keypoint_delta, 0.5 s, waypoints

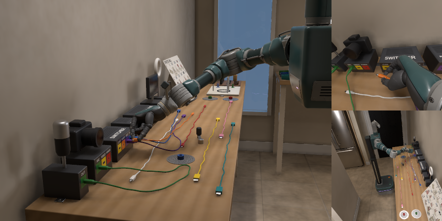R -108 371 1188, -28 70 -65, -92 0 40, 1, tips 16 35 124, 16 57 125, 6 45 63, -10 43 56, -22 42 51. Base. Camera 454, 0 23 97, 100 2 0

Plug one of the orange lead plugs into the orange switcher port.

R500500502496500501504500497t501512496i502489496m500500500r500500500l500500500 B499498499
